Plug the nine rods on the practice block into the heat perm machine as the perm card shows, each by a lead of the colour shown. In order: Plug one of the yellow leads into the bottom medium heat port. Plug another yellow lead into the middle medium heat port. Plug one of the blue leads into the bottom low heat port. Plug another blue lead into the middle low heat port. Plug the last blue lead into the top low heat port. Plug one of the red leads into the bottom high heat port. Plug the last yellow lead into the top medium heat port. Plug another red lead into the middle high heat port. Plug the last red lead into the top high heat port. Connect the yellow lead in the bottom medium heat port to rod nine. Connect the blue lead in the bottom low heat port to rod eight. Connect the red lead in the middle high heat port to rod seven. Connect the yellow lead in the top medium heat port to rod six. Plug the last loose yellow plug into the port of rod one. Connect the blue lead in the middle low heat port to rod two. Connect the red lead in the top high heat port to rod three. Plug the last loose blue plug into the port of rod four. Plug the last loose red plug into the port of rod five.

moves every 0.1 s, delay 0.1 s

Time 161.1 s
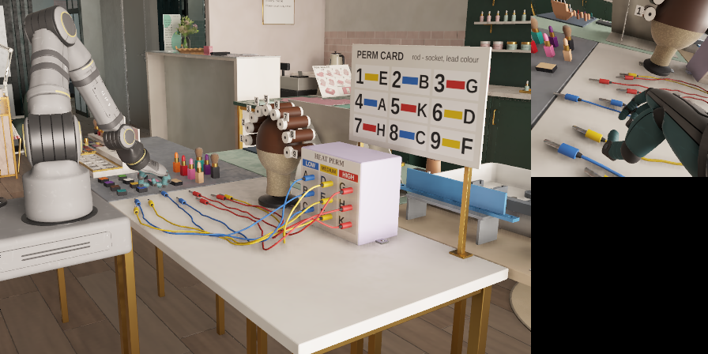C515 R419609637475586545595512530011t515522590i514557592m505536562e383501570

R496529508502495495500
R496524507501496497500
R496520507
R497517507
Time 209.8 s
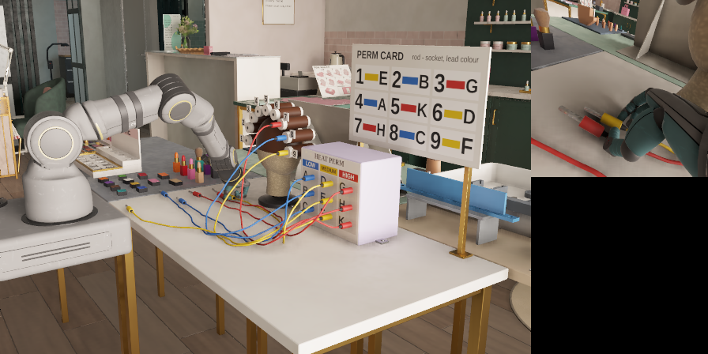C515 R473624660468588535576501565005t516526590i515551592m506537562e448538565

Rt500507497i502492496m500500499
Rt501515491i503484490m500500497
Rt502521488i504481486
Rt501519489i503482488m500500497
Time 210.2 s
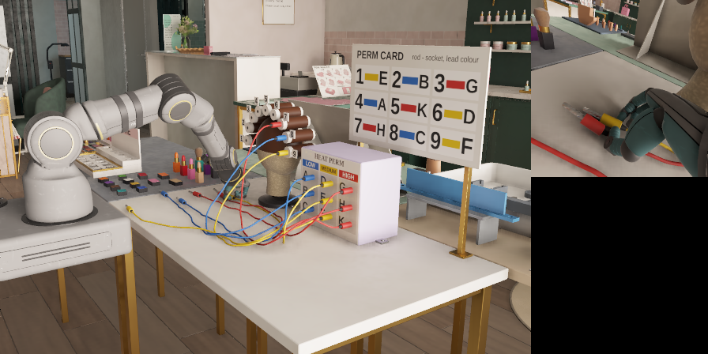C515 R473624660468588535576501565002t516528590i516548591m506537560e448538565

Rt501518490i503483489m500500497
R500499500t501516491i503484490
Rt501515492i503485491m500500497
R500498500t501513494i503487493
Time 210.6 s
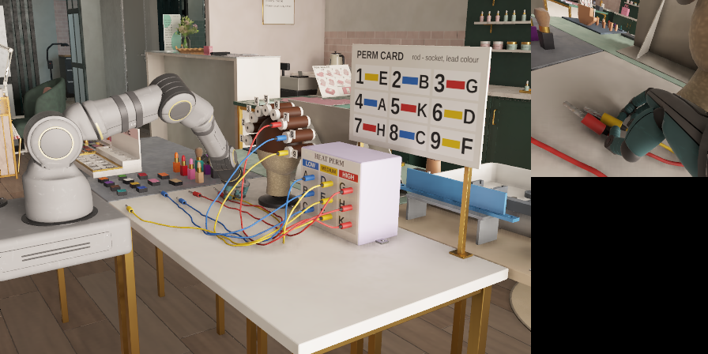C515 R473624660468588535576501566002t516528590i516548591m506537557e448538565

Rt500512495i502488494m500500498
Rt500510495i502489494m500500498
Rt500509496i502490495m500500498
Rt500508496i499491495
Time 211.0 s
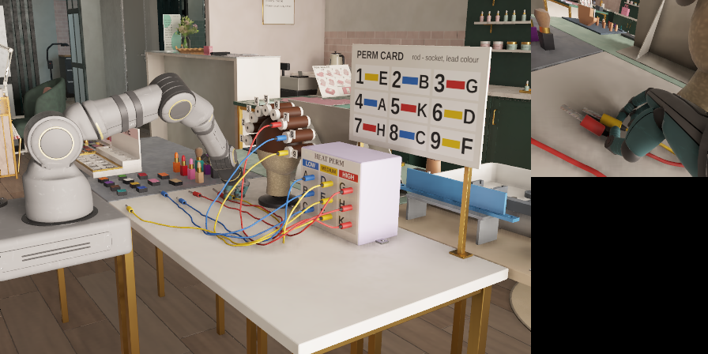C515 R473624660468588535576501566002t515528590i518548592m506537555e448537565

Ri498493496m500501499
Rt501507497i500493497m500501499
Rt501506497i501494497
R501497499500501500500
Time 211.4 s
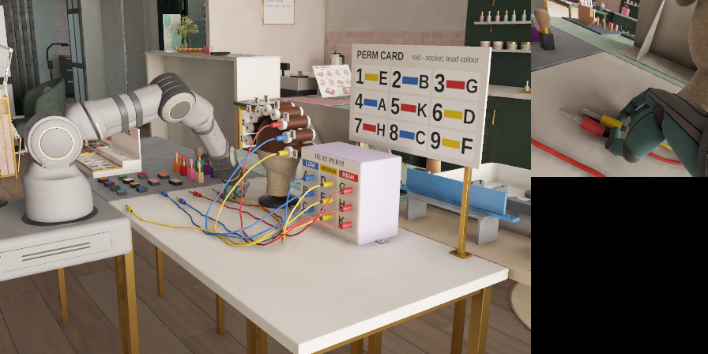C515 R473624660468588535576501566003t515528590i515548592m506538553e448537565

R500486498500503500500
R498473497500507500500t500506498i501494497
R496464494500513499500
R494459492499519499500
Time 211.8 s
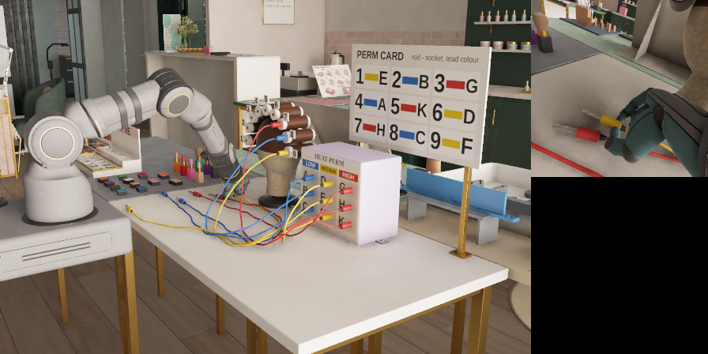C515 R473619659470588536578501562003t515527591i515548592m506538553e442529567

R495456490500524499500
R496453490500526499500
R496453490501526500500
R495454490500526500500
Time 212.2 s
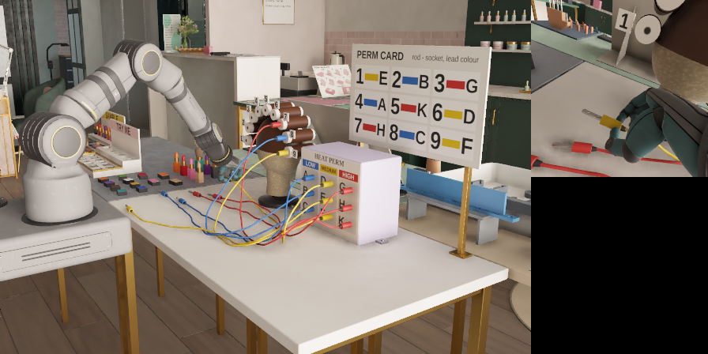C515 R471606656480589542591501541003t514527591i515548592m506538553e421513575

R495455489500526500500e449476502
R495457488500526499500e457479497
R497459485500526499500e466482493
R499461483500526499500e472485490
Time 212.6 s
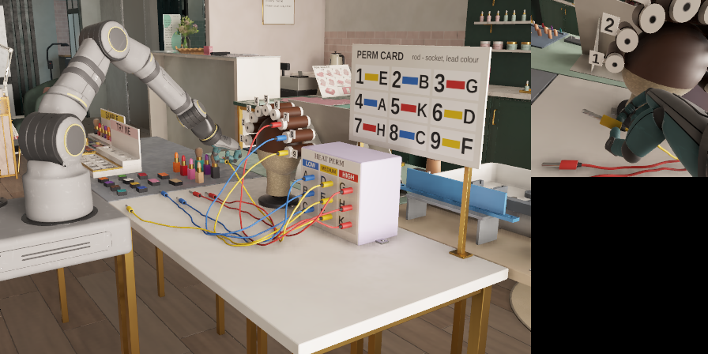C515 R470593653491588546599501516003t514527591i515548592m506538553e409507575

R501463480499526499500
R502465477499526500500
R504467474499526500500
R506468472500526500500
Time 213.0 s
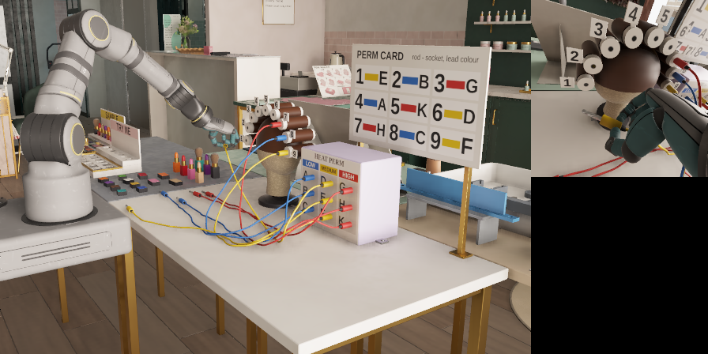C515 R470581648505588547599501487003t514527591i515548592m506538553e401502572

R507468471500525499500
R507469471499525499500
R508469470499525500500
R508470471499526500500
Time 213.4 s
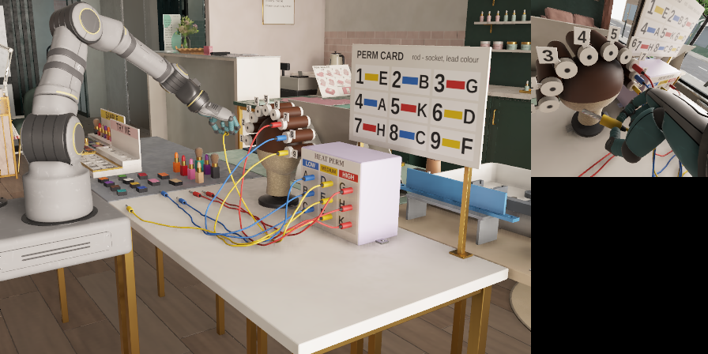C515 R473570638519588544592500460003t514527591i515548592m506538553e398499567

R510471472499526500500e497498499
R513475475499526500500e499503506
R521484483499525500500e507511516
R529494490499523500500e517518522
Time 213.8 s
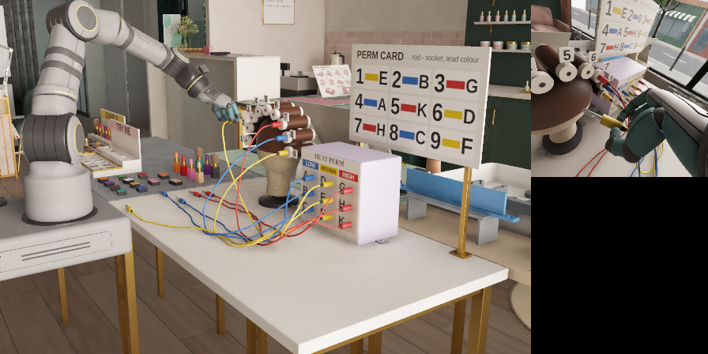C515 R477560628532588535574500433003t514527591i515548592m506538553e398499567

R532502497499520500500e524521524
R527505500500515500500e524519519
R518504500500509500500
hold
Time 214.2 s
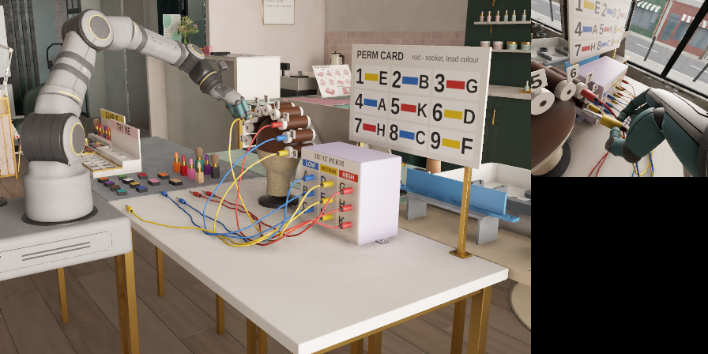C515 R486560627538588527557500418003t514527591i515548592m506538553e405505574

hold
R501500499
hold
hold
R503499501500502500500
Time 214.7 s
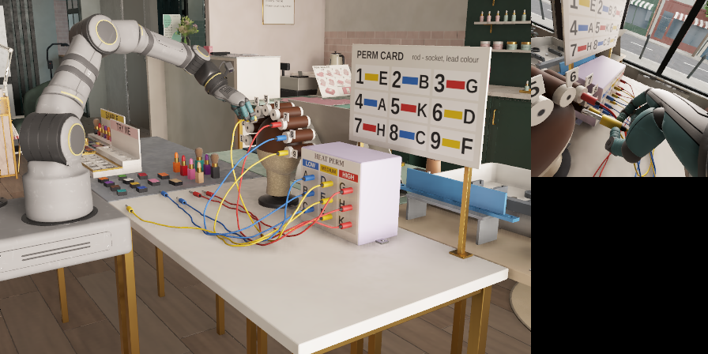C515 R488560627539588526556500417003t514527591i515548592m506538553e405505574

R507498504501504500500
R510498506501507500500
R512498507501507500500e516515510
R511498506500506500500e517514508
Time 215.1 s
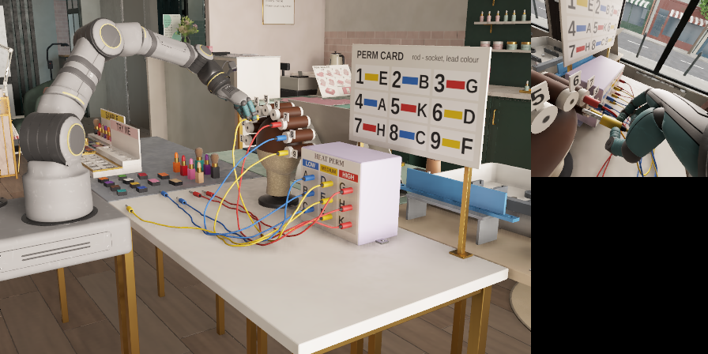C515 R490560628540588525551500414003t514527591i515548592m506538553e407508576

R510499505e515510505
R509499505e512508503
R508500505e510507503
R507499503e508506501
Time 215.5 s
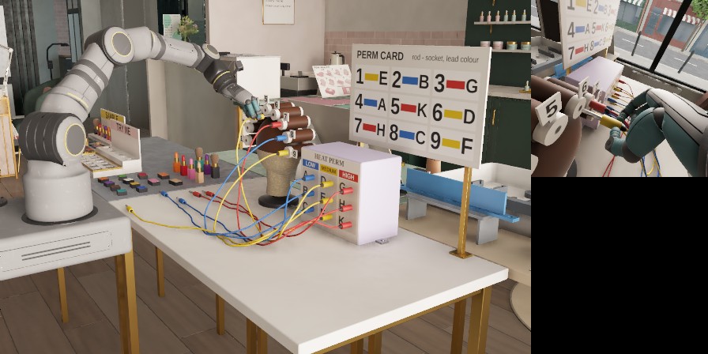C515 R493560630541588523548500412003t514527591i515548592m506538553e412512578

hold
hold
hold
hold
R501498500t502511495i502489494m500500501
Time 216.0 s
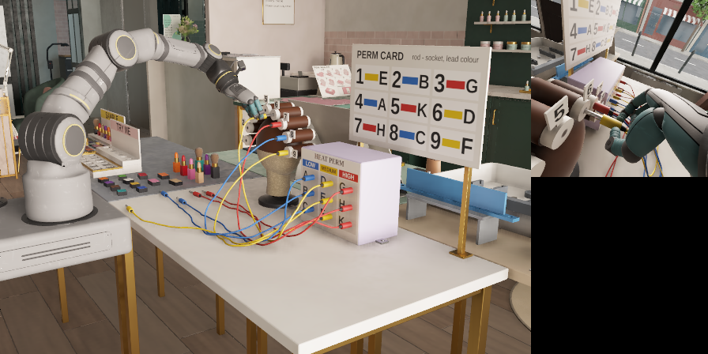C515 R494560631541588523548500412003t514527591i515548592m506538553e414513579

R502497501t503518490i504483489
R505497503t504523485i505480484
R507498504i505480485e510507501
R509499505m500500499e513510502
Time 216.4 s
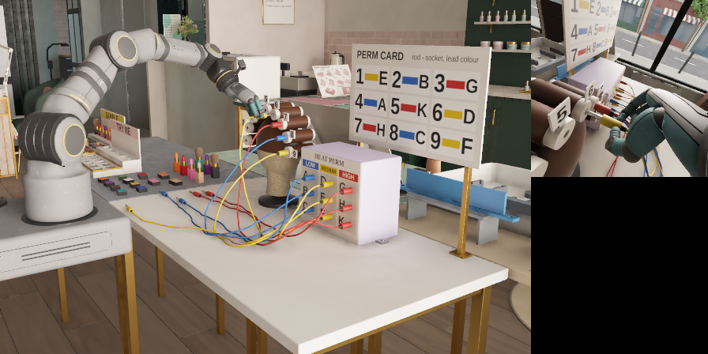C515 R494559631541588523548500412002t514528591i515548592m506538554e415514579

R510500506e514511502
R511500506e513514504
R512501507e513516505
R512500507
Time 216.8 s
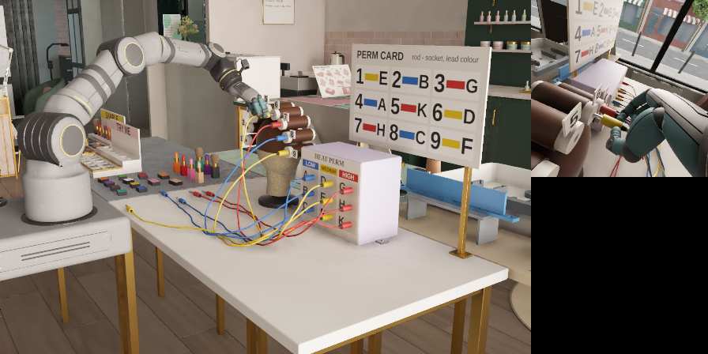C515 R497559633541588522548500412002t513528590i515548592m506538553e419518580

R513501508
R514501509
R513501509
R510501506
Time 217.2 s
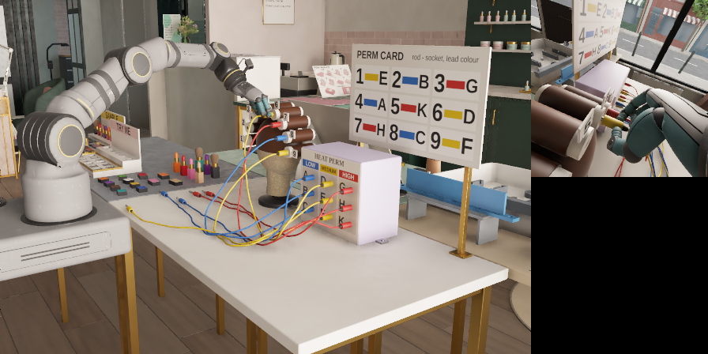C515 R500559635541588522548500412001t512529590i515549592m506538553e423524582

hold
hold
hold
hold
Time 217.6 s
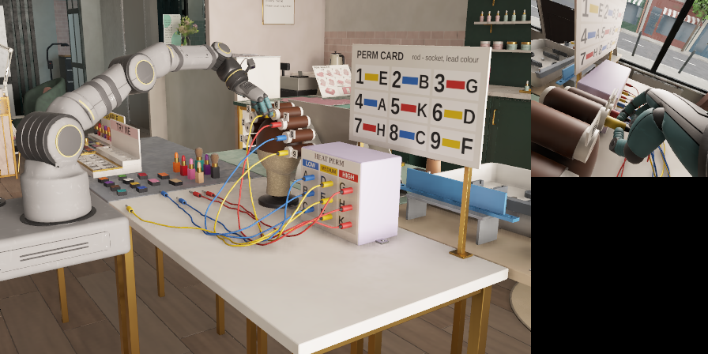C515 R500559636541588523548500412001t510530589i515549592m506538553e424526583

R503501501t504511495i503487493
R500500498t501500500i500499500
R499500497t501500500
Ri501500500
Rt501500500i500500499
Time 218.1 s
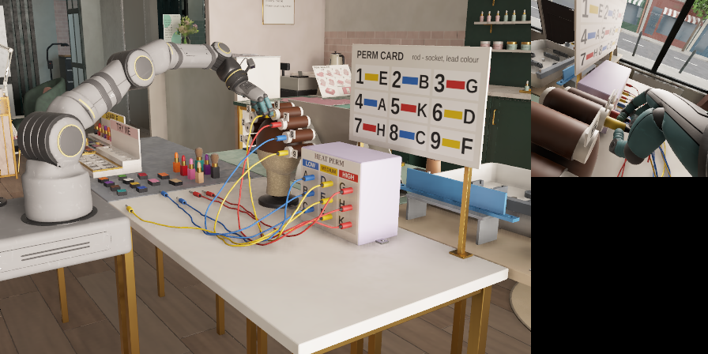C515 R500559635542588523548500412003t510528590i515550593m506538553e422523582

R501500499t500499500i500501500
Rt500493500i498508499m500499502
Rt502492501i499508499m500499506
Rt503494501i499505499m500498506
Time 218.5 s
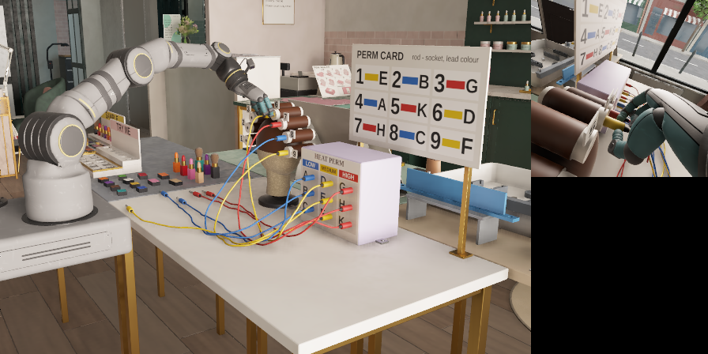C515 R500559635541588523548500412006t510526590i515553593m506538553e422522582

Rt503500500i500501499m500499506
Rt502502500i500499500m500500504
hold
R496495497t501501500i500499500m499501502
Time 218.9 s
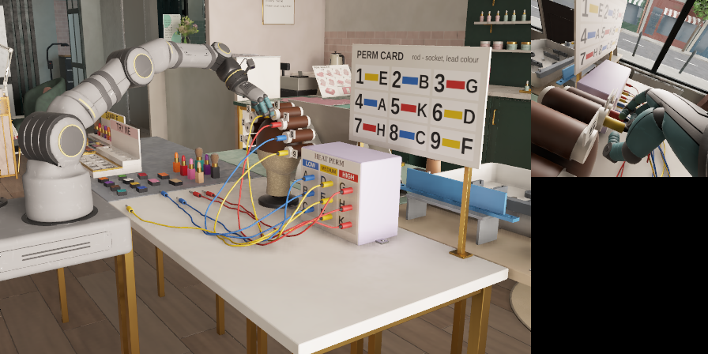C515 R500559635541588523548500412012t513522590i514557591m506536560e422522582

R489485493500499500500
R477484491500495500500m500500501
R466494489500489501500
R456510490500483501500
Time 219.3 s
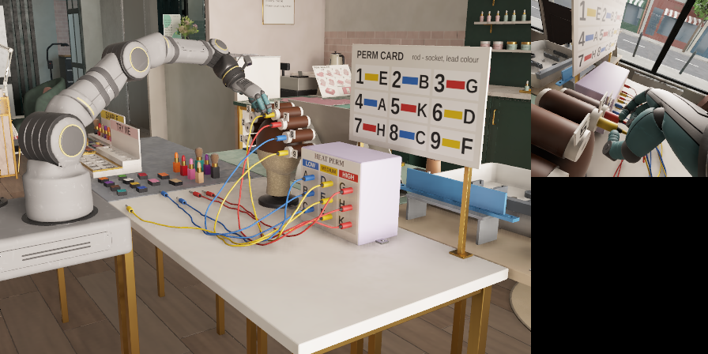C515 R497556634541588523549500413011t514523590i514557592m505537562e419517579

R452520490500479501500
R451525491500477501500
R451527491500476502500
R451528492500476502500
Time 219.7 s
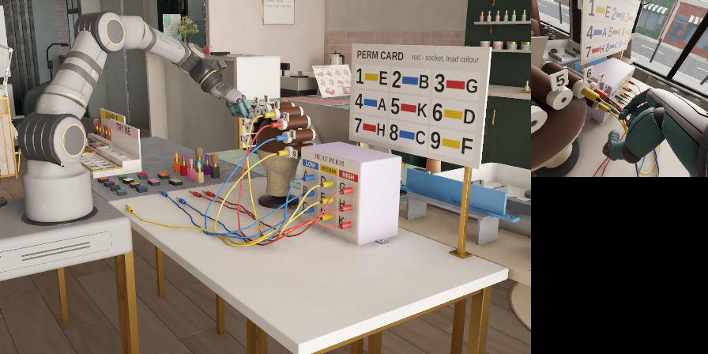C515 R480561631534588533569500428011t514523590i514557592m505536562e407499565

R451529492500476502500
R452529492500476502500
R452529492500476502500
R453529492500477501500
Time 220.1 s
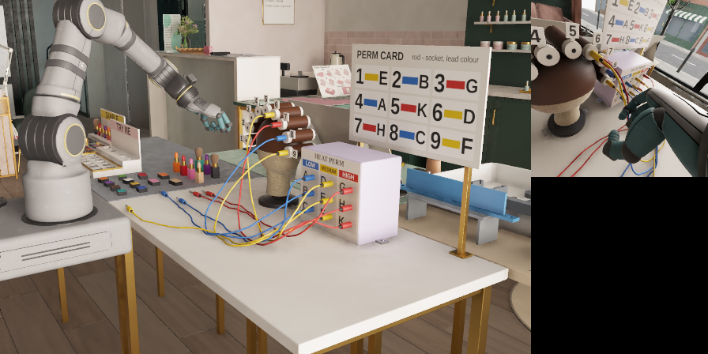C515 R466569629524588540585501447011t514523590i514557592m505536562e403494558

R454530493500476501500
R454531493500476501500
R455531493500476502500
R455532493500476502500
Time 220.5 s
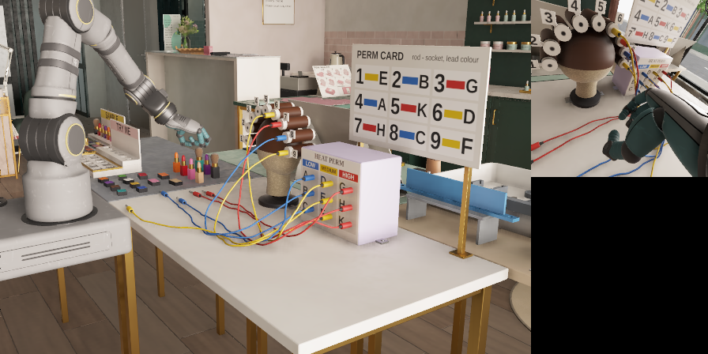C515 R448581627510588546597502475011t514523590i514557592m505536562e398491551

R456533494500476502500
R456534494500476501500
R457535494500476501500
R457535494500476501500
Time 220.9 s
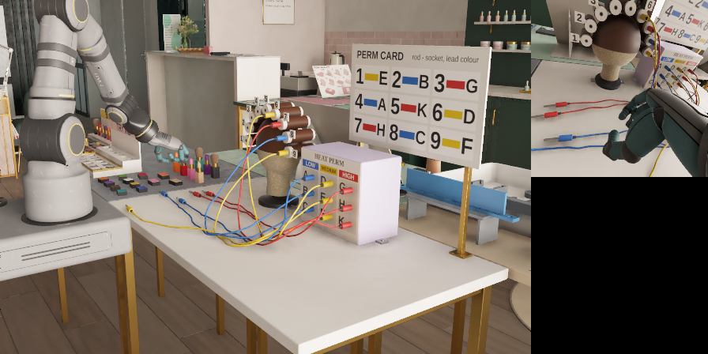C515 R435590625498588547600503498011t514523590i514557592m505536562e397491550

R458536494500476502500
R458535495500477502500
R460534495500477501500
R464530496500479501500
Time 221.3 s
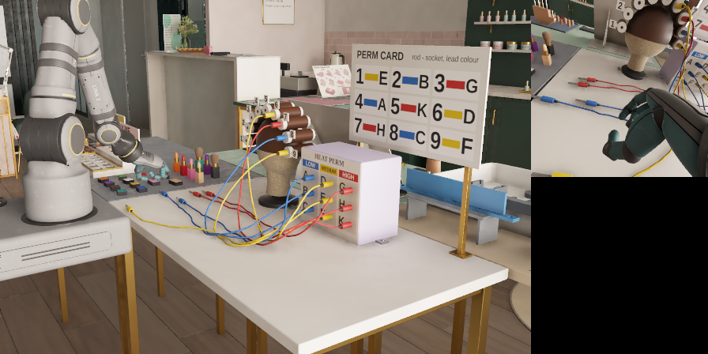C515 R420602623485588544597504525011t514523590i514557592m505536562e397493555

R470524497500483501500
R479516498500488502500
hold
R496503499
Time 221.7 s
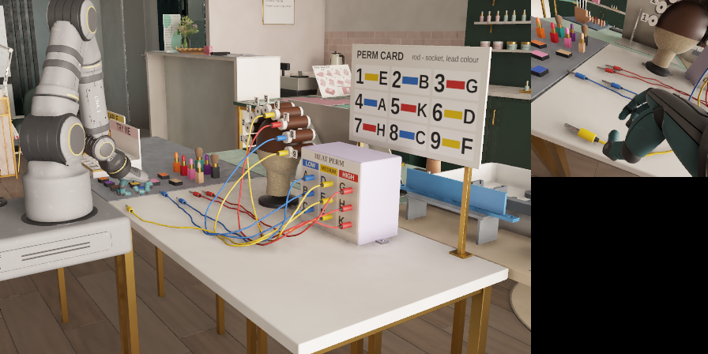C515 R408611622475588540589505545011t514523590i514557592m505536562e399496563

hold
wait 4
R502500500
hold
hold
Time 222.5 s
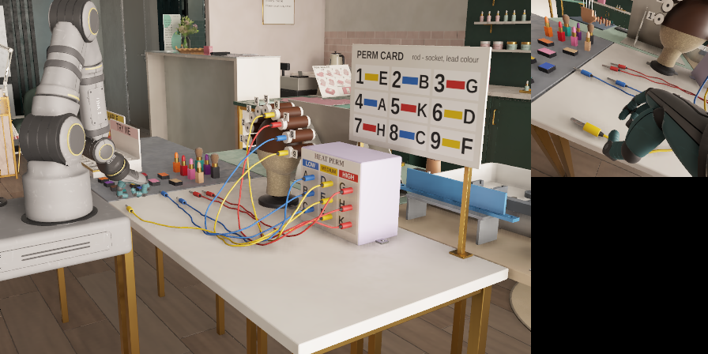C515 R408612622474588539588505546011t514523590i514557592m505536562e399496563

hold
R501499500
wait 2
R499508505501499500500
R497516509501498500500
R496522512
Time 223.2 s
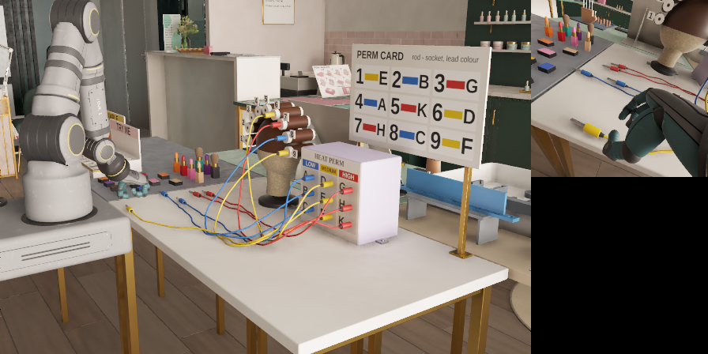C515 R408613623474588539588505547011t514523590i514557592m505536562e399497563

R496521512500498500500
R496519510
R496517508
R496515506
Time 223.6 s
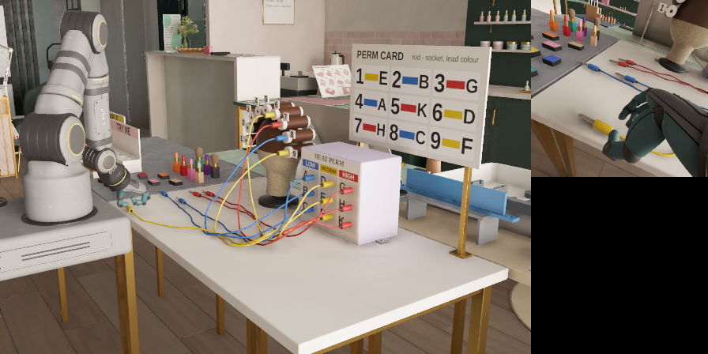C515 R406620626473588539587505549011t514523590i514557592m505536562e400502572

R496513506t500502500i500497500
R497510503501500497500t501504500i501495500
R499506502503500495500t500504500
R500503500504500494500t500503500i500495500
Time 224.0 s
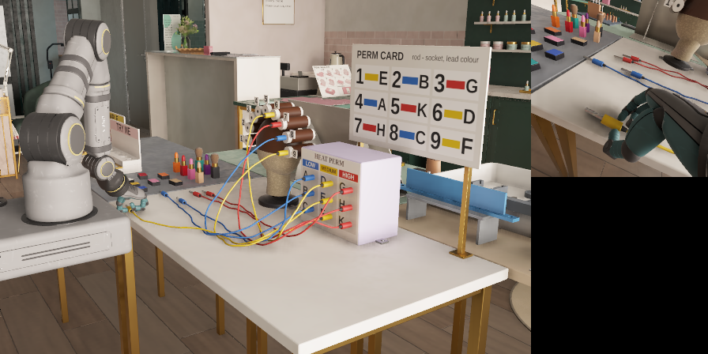C515 R405624628474588539587504549007t515525590i515553592m505536562e400507577

R501500499503500495500t500502500i500496500
R501499499t500502500
R502496500t500505497i501493496m500500499
R504487501501502499500t501513492i503486491m500500497
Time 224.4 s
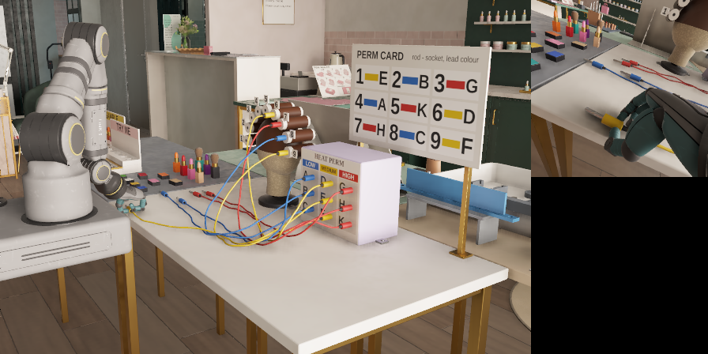C515 R405624628479588542587498549004t515527591i515550592m505536562e399508579

R508477503501506500500t501511494i502489493
R515470506500512500500t501507497i502492496m500500497
R522469508500518500500i501493497m500500497
R526469511500522500500
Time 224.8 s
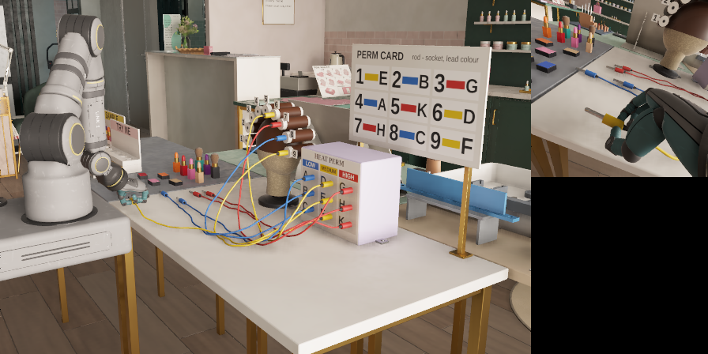C515 R408617630483588544591497542002t515528590i516549591m506536559e398504574

R528470512500524501500t501506498i501493497m500500497
R528471512500525501500
R529472512500525501500t500505498i501494497m500500497
R530473512500524500500t500504498
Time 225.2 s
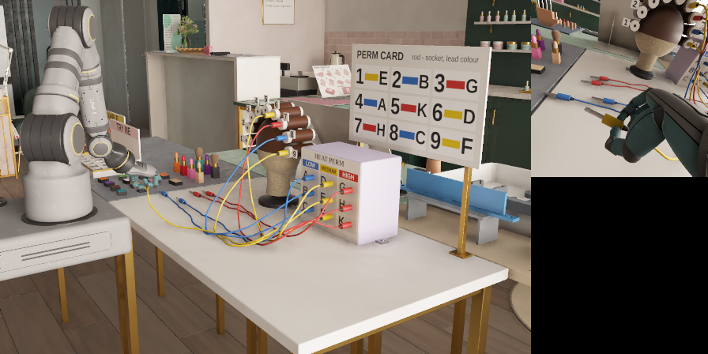C515 R418606634496588547599498512002t515528590i515549591m506536555e396499568

R531474513500524500500i501495498
R532475513500525500500m500501499
R532477514500525501500m500501499
R533478514500525501500m500501499
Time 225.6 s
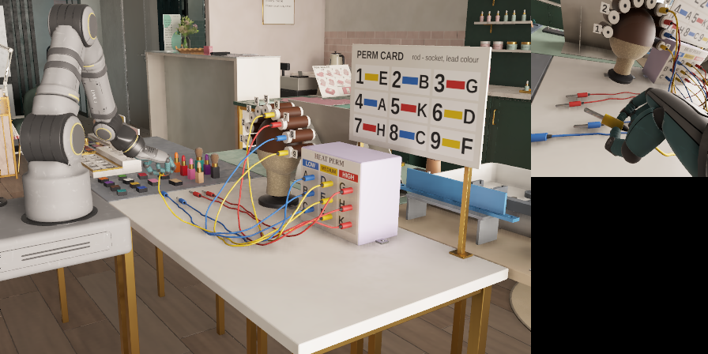C515 R428599639508588547599498488003t514527590i515549592m506537554e396499567

R534479514500524501500
R534478514501524500500t501504499
R534479514501524500500
R534478515500524500500
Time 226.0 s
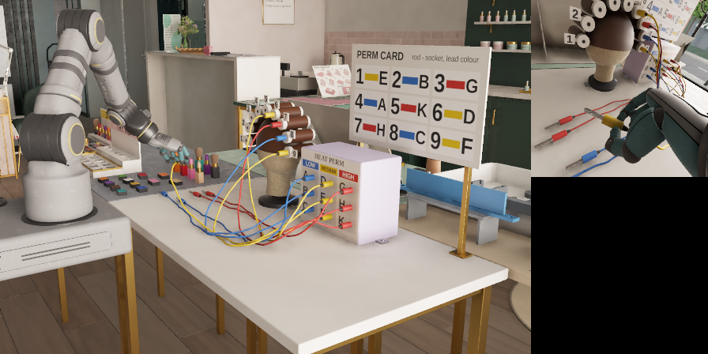C515 R440591644521588543591499458003t515527590i515549592m506538553e400502572

R534479515500525501500
R535479516500524501500t501506497i501495497
R535481516501524500500t501507497i501494497
R537486516501523500500i501493496
